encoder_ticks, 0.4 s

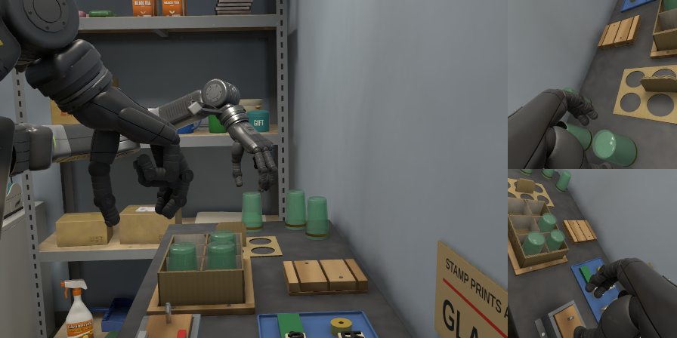R joints 105 69 -56 120 99 -85 18, 436 -246 195, 0 0 -100, 81 59 0, 47, tips 15 16 124, 24 78 126, 6 78 126, -10 40 66, -21 39 60. L joints 95 64 -63 88 99 -76 -21, 570 333 108, 0 0 -100, -72 70 0, 60, tips 15 -9 124, 24 -84 125, 6 -85 125, -10 -40 66, -22 -39 60. Torso joints 147. Base. Camera 551 -802 328, 2 99 -16, 100 -3 -2
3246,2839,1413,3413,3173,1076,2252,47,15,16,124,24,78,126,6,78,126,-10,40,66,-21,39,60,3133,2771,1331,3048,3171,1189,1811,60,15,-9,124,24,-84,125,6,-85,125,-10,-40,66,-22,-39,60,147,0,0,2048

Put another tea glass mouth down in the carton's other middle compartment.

3246,2839,1413,3413,3173,1076,2252,47,15,16,124,24,78,126,6,78,126,-10,40,65,-21,39,59,3087,2781,1326,3059,3167,1231,1791,44,15,-16,125,24,-75,125,7,-76,125,-10,-40,66,-21,-39,60,147,0,0,2048
